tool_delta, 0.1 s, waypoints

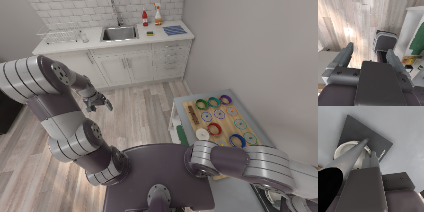R 613 744 -124, 17 98 -13, -61 0 -79, 5. L -358 570 357, 0 100 0, 100 0 6, 94. Base. Camera 803, 0 83 55, 100 0 0

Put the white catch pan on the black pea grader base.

R493500509499500499495 L500500500 B500500500
